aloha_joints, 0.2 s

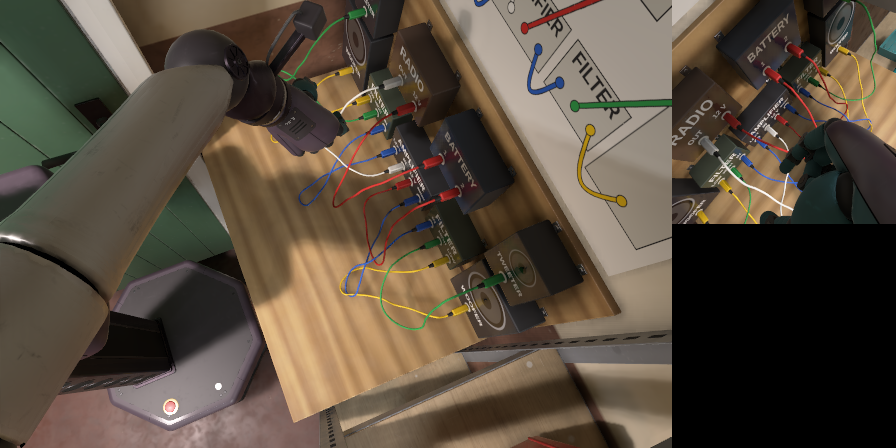R joints 56 47 86 117 96 -50 -25, 543 92 362, 40 63 -67, 40 -77 -50, 24, tips 15 20 124, 15 74 125, 7 43 74, -10 40 66, -21 39 60. Torso joints 839. Base. Camera 404 -233 892, 15 27 -95, 92 -38 4
[0.976, 0.815, 1.504, 2.050, 1.672, -0.870, -0.432, 0.25, 0.015, 0.020, 0.124, 0.015, 0.074, 0.125, 0.007, 0.043, 0.074, -0.010, 0.040, 0.066, -0.021, 0.039, 0.060, 0.839, 0.000, 0.000, 0.000]

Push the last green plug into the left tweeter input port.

done
